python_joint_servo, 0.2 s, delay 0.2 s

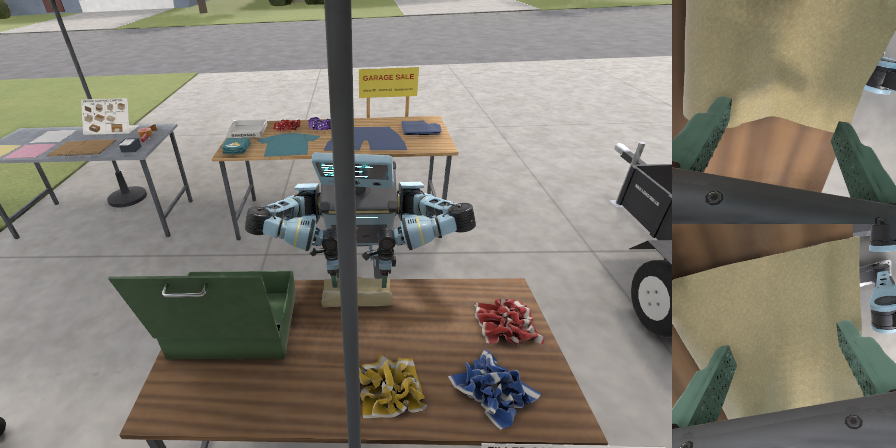R joints 142 33 -108 126 -80 73 -2, 390 -105 76, 0 4 -100, -100 -2 0, 80. L joints 143 33 -108 125 -79 73 -2, 395 105 78, 1 -4 -100, -100 1 -1, 80. Torso joints 332. Base. Camera 1729 16 1265, -83 -6 -56, -5 100 -5
right.servo_j([2.483, 0.585, -1.878, 2.201, -1.388, 1.271, -0.041])
right.gripper.move(0.080)
left.servo_j([2.494, 0.576, -1.887, 2.190, -1.387, 1.273, -0.035])
left.gripper.move(0.080)
torso.move(0.332)
base.move(0.000, 0.000, 0.000)

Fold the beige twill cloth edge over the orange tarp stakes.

right.servo_j([2.488, 0.558, -1.822, 1.988, -1.288, 1.309, -0.224])
left.servo_j([2.507, 0.625, -1.844, 2.025, -1.294, 1.320, -0.246])
